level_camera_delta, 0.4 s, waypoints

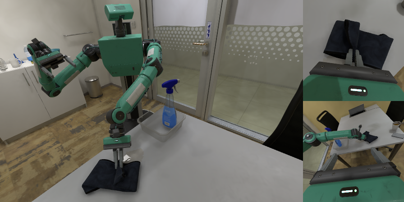R -461 220 719, 76 43 -49, -60 16 -78, 110. L -172 546 396, 4 79 -61, -100 0 -6, 8. Camera 1322, -3 51 86, 100 6 0

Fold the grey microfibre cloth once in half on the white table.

R500500500500500500500 L520503530508493501499
